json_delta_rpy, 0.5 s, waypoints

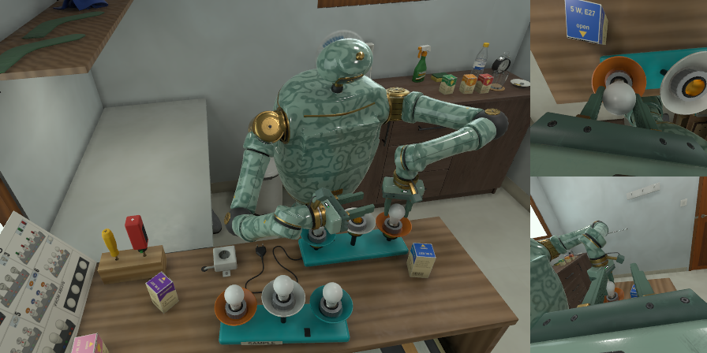R 477 -105 323, -1 100 0, 100 1 0, 42. L 392 85 153, -1 0 -100, -47 -88 0, 48. Base. Camera 1064 -540 949, -76 22 -61, 31 95 -3

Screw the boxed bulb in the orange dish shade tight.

{"right": {"position": {"x": 0.8, "y": -1.8, "z": -0.5}, "rotation": {"roll": -0.1, "pitch": -0.1, "yaw": 0.2}}, "left": {"position": {"x": 2.4, "y": -5.0, "z": -1.4}, "rotation": {"roll": -0.6, "pitch": -0.4, "yaw": -62.5}, "grip": 0.40}, "base": {"forward": -0.3, "left": -0.2, "turn_left": 0.0}}
